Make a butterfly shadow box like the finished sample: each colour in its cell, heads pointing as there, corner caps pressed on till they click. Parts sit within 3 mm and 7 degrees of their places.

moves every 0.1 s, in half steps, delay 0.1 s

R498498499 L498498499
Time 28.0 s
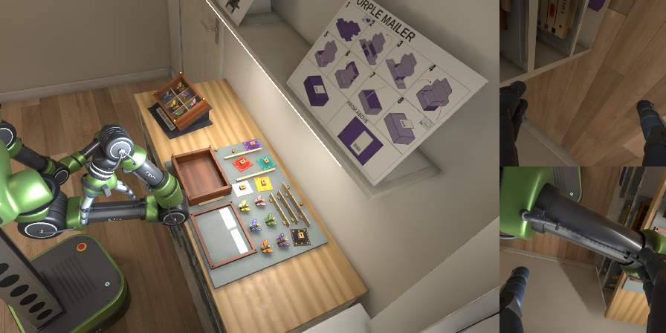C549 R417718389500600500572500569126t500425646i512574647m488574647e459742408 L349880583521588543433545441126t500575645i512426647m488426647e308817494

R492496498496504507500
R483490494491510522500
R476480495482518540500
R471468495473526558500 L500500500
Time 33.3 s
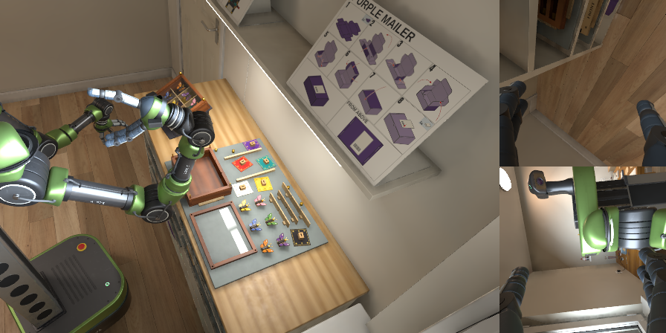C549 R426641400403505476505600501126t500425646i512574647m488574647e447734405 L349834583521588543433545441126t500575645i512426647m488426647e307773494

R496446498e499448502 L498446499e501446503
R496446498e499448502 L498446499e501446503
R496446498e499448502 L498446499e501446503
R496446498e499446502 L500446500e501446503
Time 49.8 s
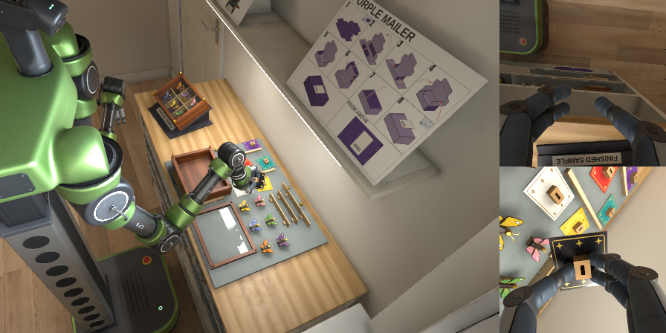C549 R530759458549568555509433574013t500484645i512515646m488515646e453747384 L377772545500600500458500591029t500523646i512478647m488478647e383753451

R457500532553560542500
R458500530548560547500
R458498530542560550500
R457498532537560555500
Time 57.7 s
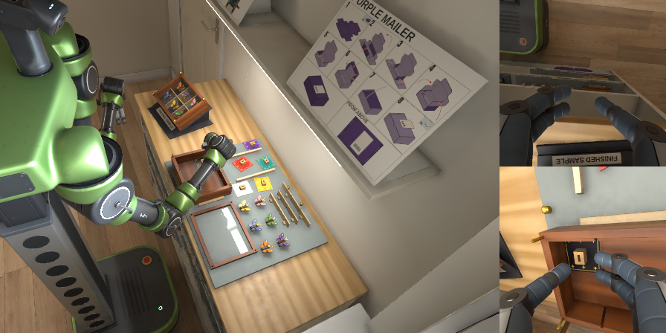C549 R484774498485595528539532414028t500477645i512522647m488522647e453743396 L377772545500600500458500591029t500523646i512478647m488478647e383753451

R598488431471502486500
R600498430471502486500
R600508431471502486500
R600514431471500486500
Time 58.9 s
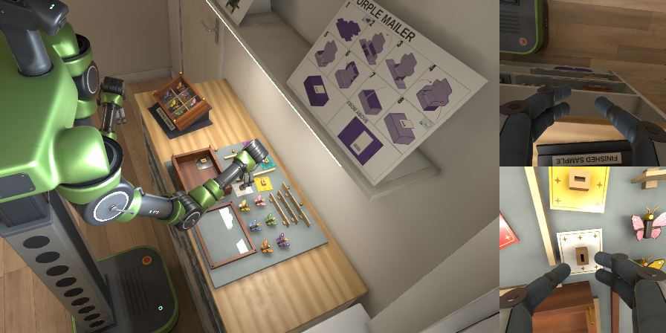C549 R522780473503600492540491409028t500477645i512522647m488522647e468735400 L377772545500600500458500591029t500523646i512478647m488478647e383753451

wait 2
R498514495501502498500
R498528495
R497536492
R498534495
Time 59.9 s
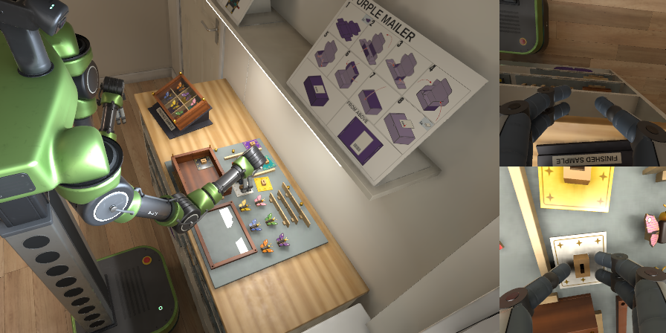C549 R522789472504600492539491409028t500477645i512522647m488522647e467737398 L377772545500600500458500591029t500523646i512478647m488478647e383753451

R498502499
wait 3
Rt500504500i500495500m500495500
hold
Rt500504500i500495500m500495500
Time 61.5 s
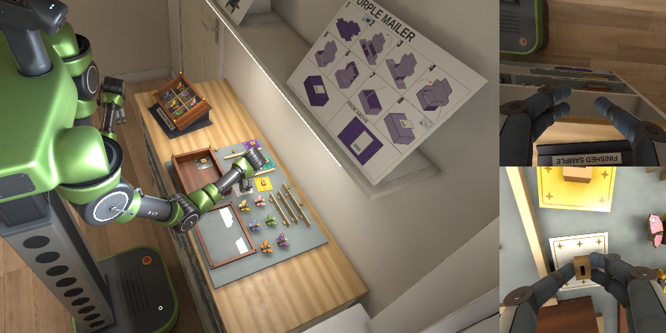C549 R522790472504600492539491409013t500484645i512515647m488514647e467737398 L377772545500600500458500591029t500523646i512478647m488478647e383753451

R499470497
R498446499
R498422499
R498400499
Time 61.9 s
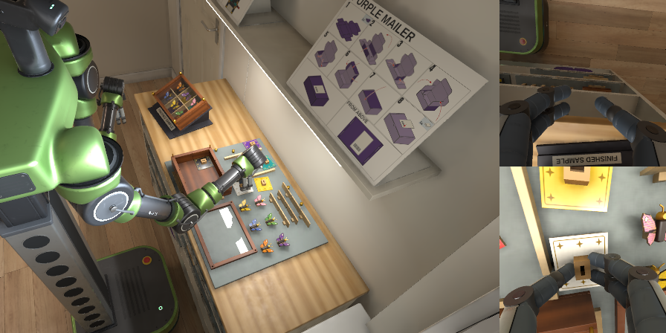C549 R522786472504600492540491409013t500484645i512514647m488514647e467737398 L377772545500600500458500591029t500523646i512478647m488478647e383753451

R491396500
R475410505
R445434515
R413456526
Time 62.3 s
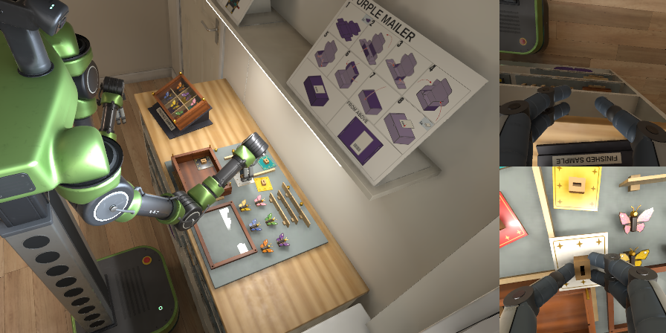C549 R521770472504600493539492408013t500484645i512514647m488514647e468735400 L377772545500600500458500591029t500523646i512478647m488478647e383753451

R389474534
R376488538500498500500
R371498538
R369506537500496500500
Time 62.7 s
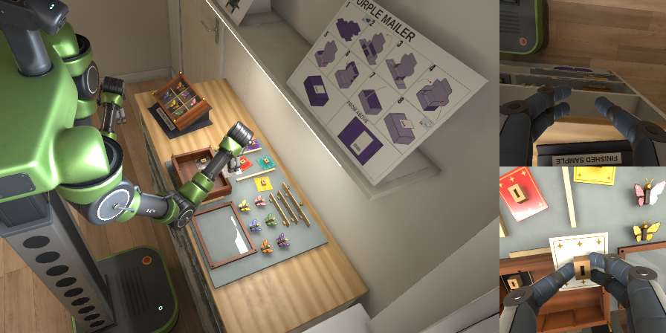C549 R505764478504600492540491409013t500484645i512514647m488514647e461738401 L377772545500600500458500591029t500523646i512478647m488478647e383753451

R369512537
R371518538
R374524537
R376530536502498501500
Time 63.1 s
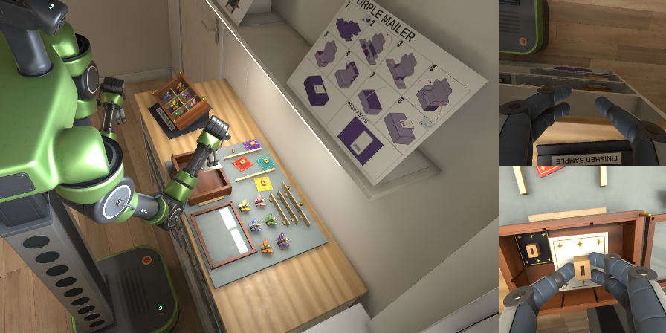C549 R483766485504600492541491409013t500484645i512514647m488514647e451741402 L377772545500600500458500591029t500523646i512478647m488478647e383753451

R390536532
R417538523
R446532513
hold
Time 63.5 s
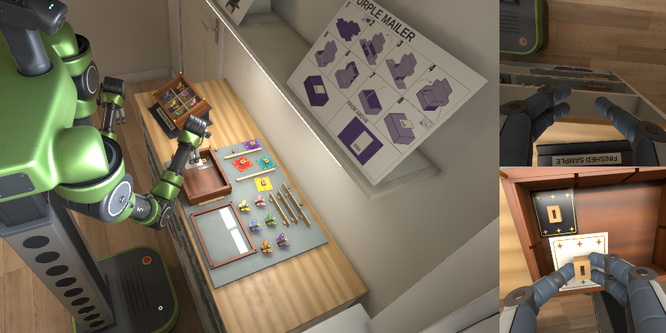C549 R464772490504600492542491410013t500484645i512514647m488514647e444743401 L377772545500600500458500591029t500523646i512478647m488478647e383753451

R489508499
hold
hold
R498498499500498500500
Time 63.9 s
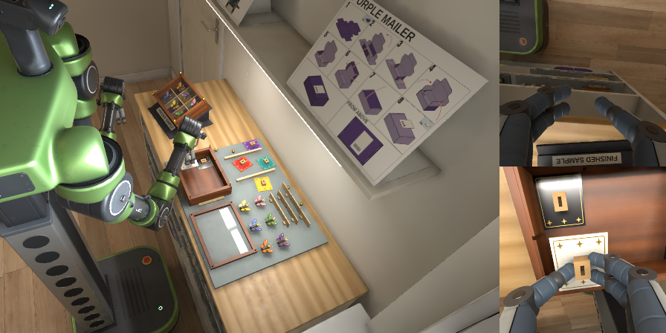C549 R461774491504600493542492410013t500484645i512514647m488514647e442743401 L377772545500600500458500591029t500523646i512478647m488478647e383753451

hold
hold
R500510496498498499500
R499524493499496497500
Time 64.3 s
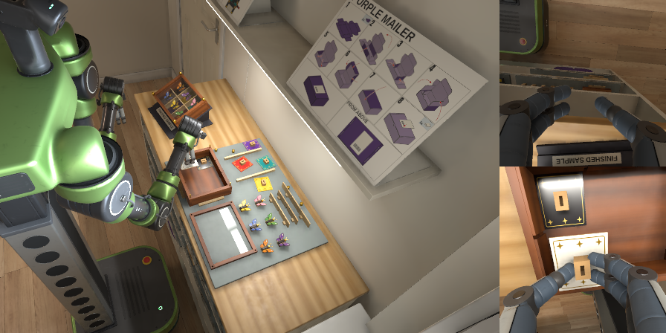C549 R461774491504600492543491410013t500484645i512514647m488514647e442743401 L377772545500600500458500591029t500523646i512478647m488478647e383753451

R499542493499494497500
R498550495
R499554497
R498550499500500500500
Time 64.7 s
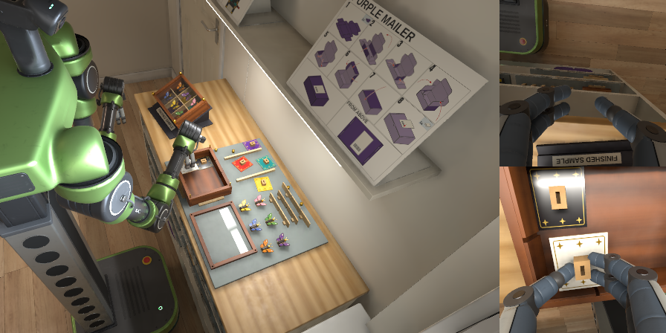C549 R461781491505600492545490411013t500484645i512514647m488514647e442744399 L377772545500600500458500591029t500523646i512478647m488478647e383753451

R497540496
R496526496
R496514496
hold
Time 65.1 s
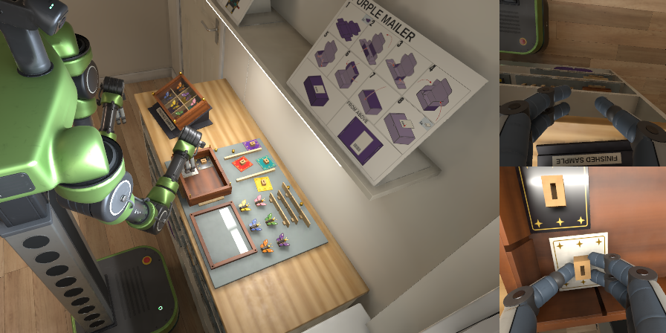C549 R460788491505599491545490411013t500484645i512514647m488514647e441744398 L377772545500600500458500591029t500523646i512478647m488478647e383753451

hold
Rt500507498i500493498m500493498
Rt500502499i500498499m500498499
Rt500499500i500501500m500501500
Rt500498500i500502500m500502500
Rt500496500i500503500m500503500
Ri500503500m500503500
hold
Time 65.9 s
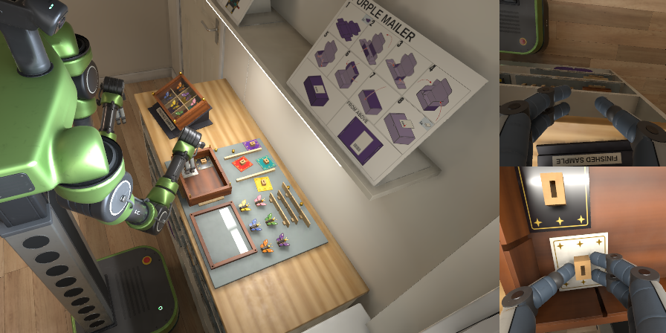C549 R460788491505600492545490411017t500483644i512517647m488517647e441745398 L377772545500600500458500591029t500523646i512478647m488478647e383753451

Rt500496501
R498498499502500501500t500496501
R498496499516500508500t500495501
R500494500531500514500
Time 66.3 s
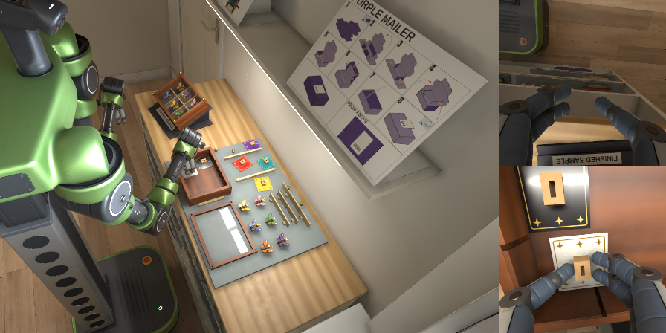C549 R460788490505600493545491411021t500481644i512519647m488519647e441745398 L377772545500600500458500591029t500523646i512478647m488478647e383753451

R500492500544500520500
R501490498549500523500t500501500i500501499m500501499
R497490501551500523500
R496490504549500523500i500501500m500501500
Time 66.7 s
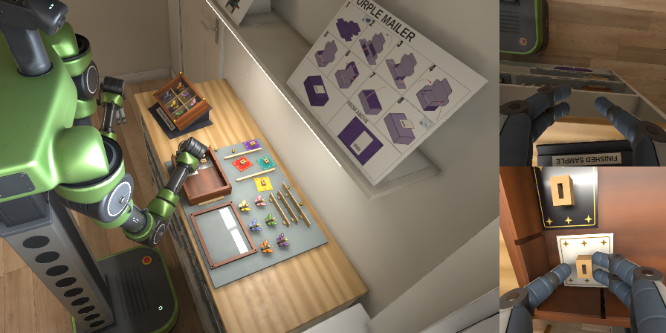C549 R460787492493598517545518412024t500478645i512520647m488519647e441748389 L377772545500600500458500591029t500523646i512478647m488478647e383753451

R494494508535500515500
R494496513
R492498512507500504500
R494500508
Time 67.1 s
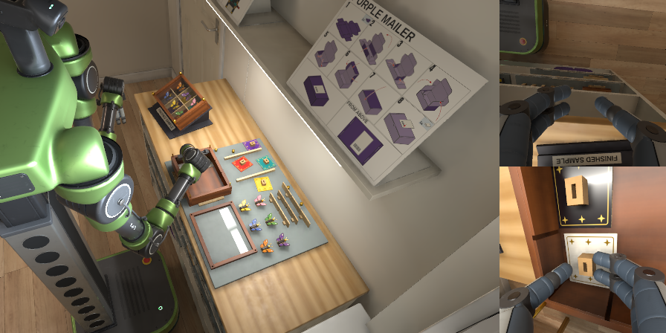C549 R459786494485593535542537417024t500479645i512521647m488520647e439750381 L377772545500600500458500591029t500523646i512478647m488478647e383753451

hold
hold
R498498499
hold
hold
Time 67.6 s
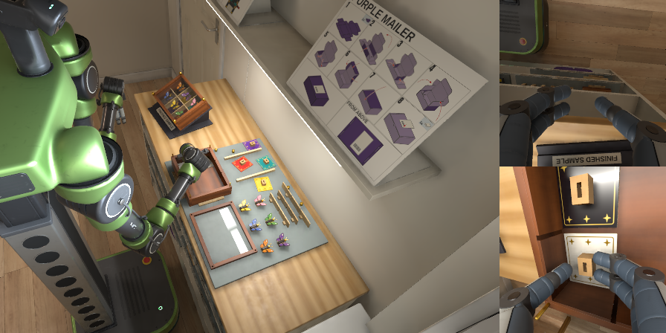C549 R458786495485592535542538418024t500479645i512521647m488520647e440750382 L377772545500600500458500591029t500523646i512478647m488478647e383753451

hold
R501484494 L502472496
R504468488500496500500 L509442496500502500500
R513456482498484499500 L526410493500508500500
R522454478496468498500 L547394490500514500500
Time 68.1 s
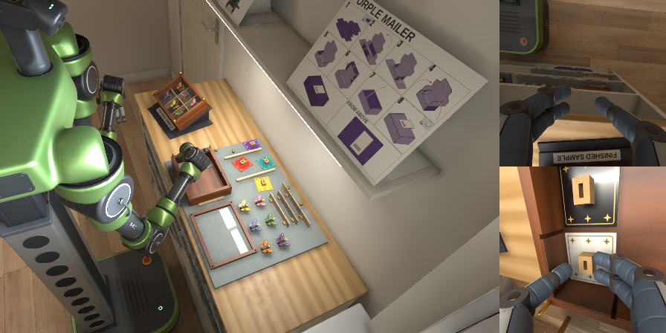C549 R459784494485592535542538418024t500479645i512521647m488520647e440750382 L377769545500600500458500591029t500523646i512478647m488478647e383753452

R536458469496446496500 L573394488497520501500
R547464461496428496500 L596406483497524501500
R552470455494414495500 L613424481497528501500
R556474452496412494500 L622440476497532501500
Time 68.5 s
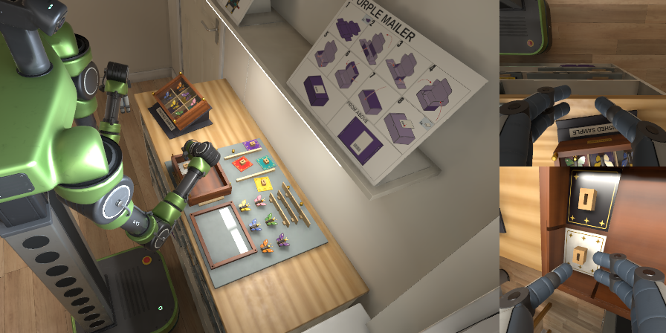C549 R463777490479594528563535431024t500479645i512521647m488520647e445748388 L388752544499600500467500594029t500523646i512478647m488478647e383753463

R557478446506420483500 L629456475497534501500
R558482442523434471500 L633468475496536500500
R555484440538450456500 L635480476496536500500
R550488440548462444500 L636486474497536501500
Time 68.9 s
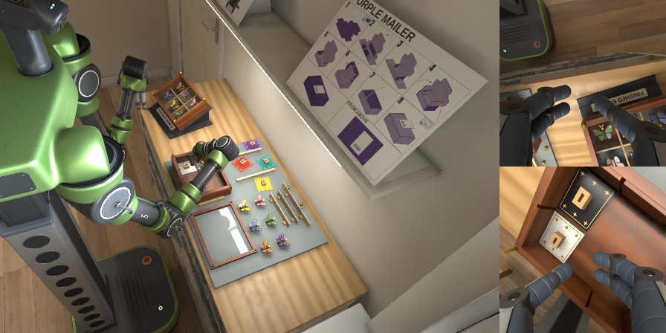C549 R473774481476595520590529468024t500479645i512521647m488520647e454743395 L409744540498600499485501599029t500523646i512478647m488478647e389752472

R547490443547468434500 L636494474497536501500
R542492447541466427500 L638498475497536501500
R539494455532462424500 L638504475497538501500
R536496460524456422500 L639510478497538501500
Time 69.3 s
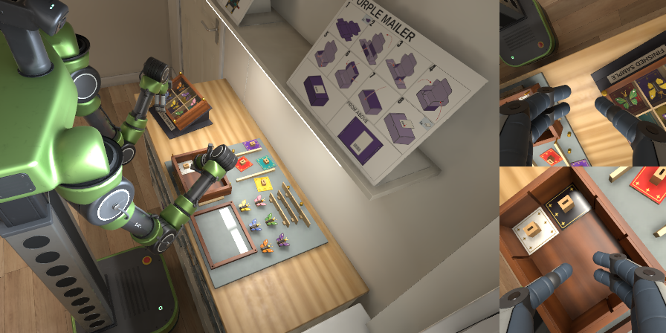C549 R482772473503590543600500493024t500479645i512521647m488520647e448749383 L432742536496600498506503600029t500523646i512478647m488478647e397751477

R531496464514452424500 L637514477499536502500
R529496465505450424500 L637518477499536502500
R525496468498446425500 L635520476499536502500
R523498471489444428500 L635522476497536501500
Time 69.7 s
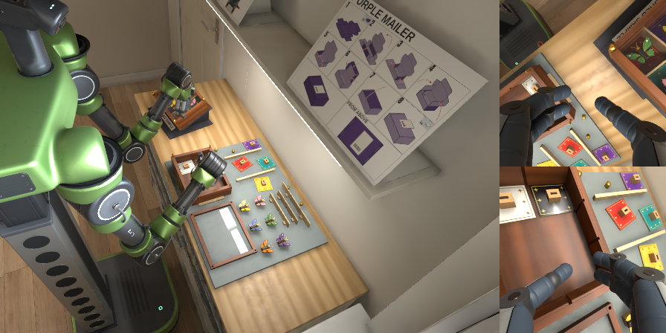C549 R489771467527578556589457516024t500479645i512521647m488520647e441752374 L455744533493600498527504596029t500523646i512478647m488478647e406748479

R522498473481440430500 L635526476498536499500
R522498475475440434500 L635530476500536500500
R523498476469440437500 L632534477500534500500
R521498477464440442500 L632536479499534502500
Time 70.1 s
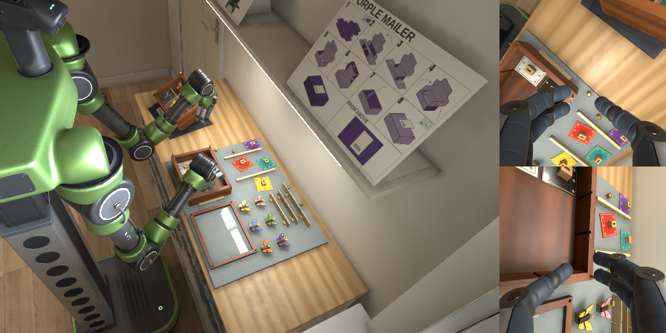C549 R493771462538569562554429546024t500479645i512521647m488520647e437753370 L478749529491600498547506588029t500523646i512478647m488478647e416745480

R522496478458438445500 L632538479499534502500
R522496478452438449500 L632542479500534500500
R525494477447440453500 L630546478500534500500
R526496475443442458500 L627550479500534500500
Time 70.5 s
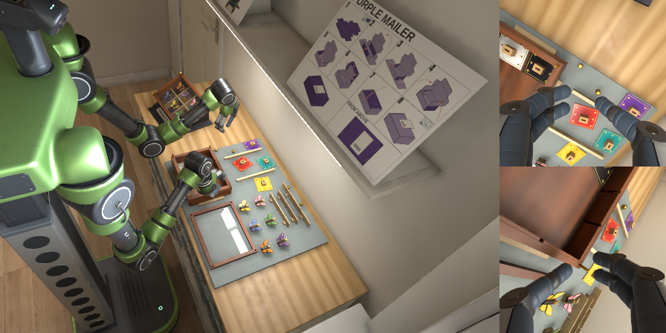C549 R497771459539570560509433573024t500479645i512521647m488520647e436753370 L501755526489599500563508577029t500523646i512478647m488478647e427740480

R527494473437442466500 L624554480502534501500
R532494471433444473500 L622558481502534501500
R537494467429446482500 L616568482502532501500
R544494462427448490500 L606574484500528500500
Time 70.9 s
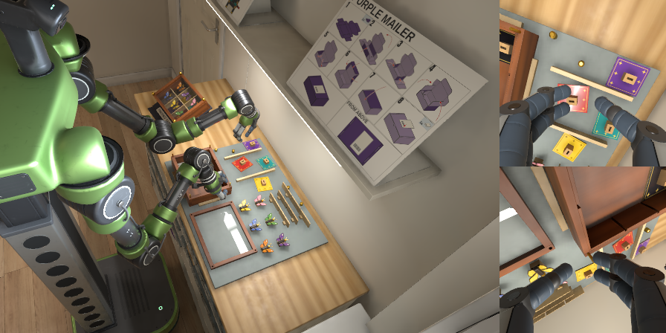C549 R502770454536581546469464588024t500479645i512521647m488520647e438752374 L522764522487599502577509563029t500523646i512478647m488478647e438732481

R552494455427448503500 L580574489501522498500
R559494449428450518500 L551564492501514498500
R567494442435450535500 L524542496
R569496439446448545500
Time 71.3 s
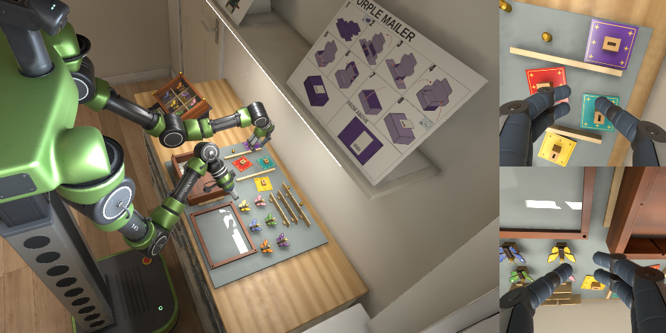C549 R511770447527595519442500581024t500479645i512520647m488520647e444750383 L538776520486599504585510552029t500523646i512478647m488478647e448724481

R565498441465436538500 L500506500
R557500446483428525500
R543504455496432512500
R531504466500446504500
